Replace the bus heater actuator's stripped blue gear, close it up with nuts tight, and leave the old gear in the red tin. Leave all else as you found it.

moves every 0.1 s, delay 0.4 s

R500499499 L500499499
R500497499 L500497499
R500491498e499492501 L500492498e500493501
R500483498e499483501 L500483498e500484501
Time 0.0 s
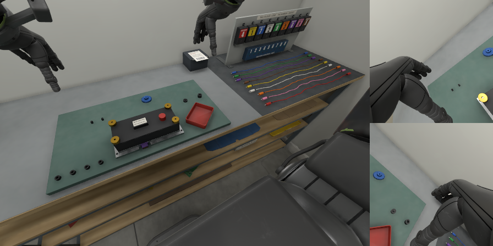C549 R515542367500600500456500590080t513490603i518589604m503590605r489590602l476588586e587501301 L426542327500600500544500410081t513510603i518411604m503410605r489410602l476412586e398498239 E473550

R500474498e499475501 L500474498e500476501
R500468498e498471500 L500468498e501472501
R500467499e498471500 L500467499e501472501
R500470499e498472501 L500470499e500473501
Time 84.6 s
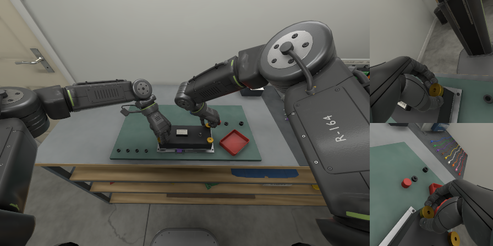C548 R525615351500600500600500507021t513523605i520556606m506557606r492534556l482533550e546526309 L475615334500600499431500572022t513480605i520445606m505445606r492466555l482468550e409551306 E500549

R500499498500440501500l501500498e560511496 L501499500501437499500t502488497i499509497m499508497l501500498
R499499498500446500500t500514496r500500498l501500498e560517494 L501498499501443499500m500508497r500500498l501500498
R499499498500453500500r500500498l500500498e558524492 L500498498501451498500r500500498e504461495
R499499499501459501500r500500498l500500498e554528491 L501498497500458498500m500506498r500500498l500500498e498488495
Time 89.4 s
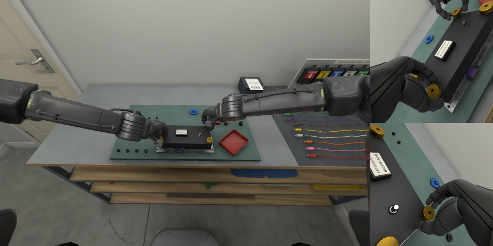C548 R525615351500600499471501596032t512517605i520561606m506562605r492534556l482533548e593536298 L475615334498600499452498412032t512483605i520438606m505438606r492467556l482468550e401534299 E500549

R500499499500542500500e453479514 L502498502501542498500
R500499498500547499500e444474512 L501498499500549498500
R499499499500553499500e436475510 L500498498500557498500
R500499499500558499500e433477506 L501498498500562498500
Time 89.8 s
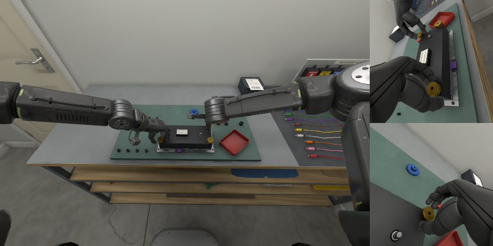C548 R525615352500600500529500596032t512517605i520561606m506562605r492534556l482533549e585538304 L475615334498600499410498456033t512483605i520438606m505438606r492467556l482468550e397534296 E500549

R501498500500557499500e439486503 L502498498500561498500
R501498500501552500500e447492501 L503499498499555499500e535512524
R500498499501542500500t500505500i500495500m500495500e458496499 L503499498500544499500t500494500i500506500m500505500
R500498499501528500500t500506500i500494500 L502499498500529500500m500506500
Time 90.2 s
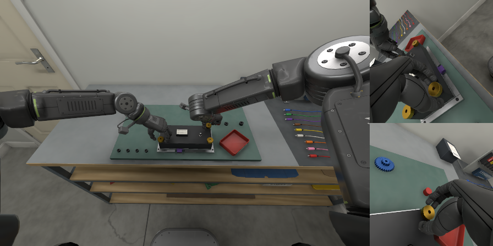C548 R525615351500600500580500559032t512517605i520561606m506562605r492534556l482533550e563529309 L475615335498600500402498521033t512483605i520438606m505438606r492467556l482468550e399547299 E500549

R500498499500515500500i500494500m500495500e484500499 L501499498500515500500t500493500i500507500m500506500
R500499499500504500500t500505500i500494500m500499500 L500499498500505501500t500497500i500507500m500506500
R500499498500493500500t500505500i500499500 L501499499500493501500t500499500i500507500m500506500
R500499498500477500500 L500499499500477501500t500496499i499502499m500502499e485496492
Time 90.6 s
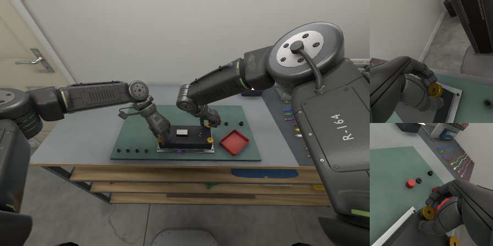C548 R525615351500600501599500515028t512519605i520559606m506559605r492534556l482533550e550527309 L475615334500600500425500566027t512480605i520441606m505440606r492467556l482468550e406550304 E500549

R501499498499462500500t500504499i499494499m500496499e516489497 L500500499501460500500t501489497i499503498m500503498r499500499l500499499
R501500499499450500500t500509497i498490498m499493498r500500498l501500498e533493498 L500500499501447500500t502483495i498506497m499505497r500500497l500500498
R500500498499443500500t500514495i498488497m499491497e550503499 L500499499501440500500t503482495i499508498m499508497
R500499498500440500500t500515495i498490497m500493497r500500497e556505497 L501499499501437500500i498509498l501500498
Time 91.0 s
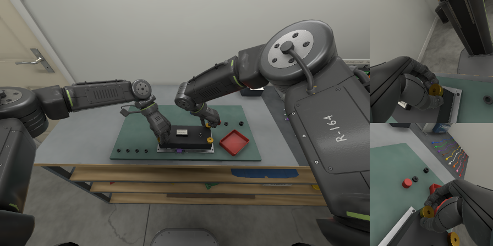C548 R525615351500600501599500516021t513524605i521557606m506558606r492534556l482533550e547525308 L475615334499600500425500566021t512479605i521447606m506446606r492467556l482468550e407550305 E500549

R500499498500441501500l500500498e561513495 L501499499501439499500t503485496m500509497r500500498l501500498
R500499498501448501500r500500498e560520493 L501498499501446498500i498510497r500500498
R500499498501455501500t499513496r500500498l500500498e558527491 L501499498500454498500r500500498l500500498e503471497
R500499499501458501500e556531489 L501499497499457499500e495502495
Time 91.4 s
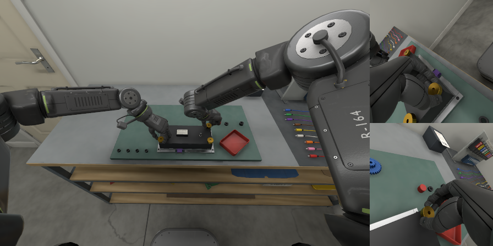C548 R525615352501600499572500570018t514524604i520555606m505556605r492534554l482533548e561523307 L475615334498600500400498507018t512476604i521445606m505445605r492467553l482468548e397544298 E500549

R500499499500453500500t499513496r500500498l500501498e555530484 L501499497500451499500t501484495m500507497r500500498l500500498
R501499499500446500500 L500499499501443499500
R501499498500441500500r500500498l500501498e541515480 L500498500503437499500t504484495m500509496r499500498l500499498
R502499498500441500500e532513483 L500498501503436499500e522518520
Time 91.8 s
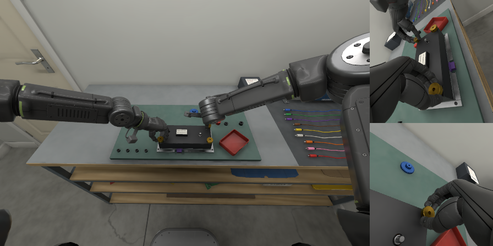C548 R525615352500600500529500596018t513525604i520555606m505557605r492534551l482533546e575528305 L475615334498600500410498456018t512476605i520446606m505445605r492467551l483467546e397534296 E500549

R501499499500445501500e523512487 L500498500502440500500e532506526
R502499500501449501500i499493498r500501499l500501499 L500498500501446500500m500509497r500499499l500499499e541490528
R501499501501452502500 L500498499501449501500e549478528
R501499501501453501500 L500499499501449501500e559463526
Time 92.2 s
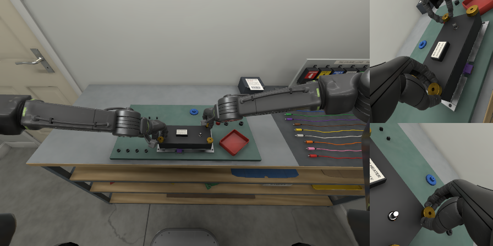C548 R525615351501600499468501595018t512524604i520554606m506556605r492534549l482535544e591535300 L475615334499600499454498411018t511476604i521446606m505444605r492467549l482467544e395542296 E500549

R500499501500452502500 L500499499501448502500e569455522
R500499500500448502500m499494499r500501499 L500498500500444502500t504484495r500499499l500499500e575452515
R500499500499443502500 L499498500500440502500e574460509
R499499499499440501500 L499498499500437502500e568471504
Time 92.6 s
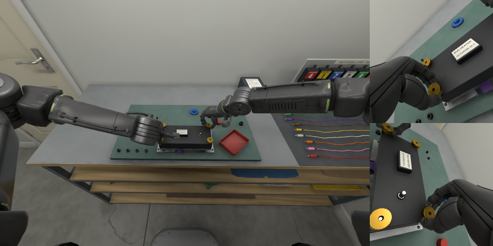C548 R525615351502600500416502555018t513524604i520553606m506556605r492534548l482535543e597540296 L475615334501600499522499403018t511476605i521446605m505445605r492466548l482466543e412538306 E500549

R499499499499440501500 L499498499500436501500e559481501
R498499499499447501500 L500498499500444501500e546490500
R498499499499456501500e460503519 L500498499500454501500m499507497r500499500e533495499
R497499499499472500500t498514496r499501499 L500498499500471500500
